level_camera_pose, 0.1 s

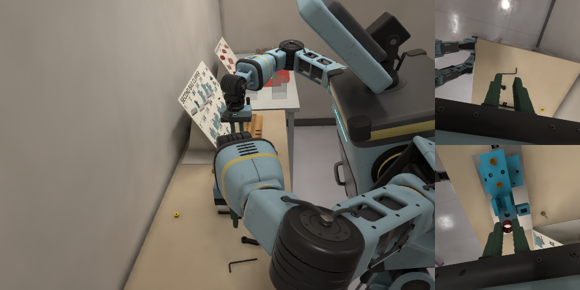R 13 602 1047, 0 100 1, -99 0 15, 17. L -1 560 559, 0 100 0, -99 0 14, 21. Base. Camera 851, -6 52 86, 99 11 0
R503651512500600501401500515017 L500640390500600500401500514021 B500500500

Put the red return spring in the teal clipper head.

R503654511500600500401500514000
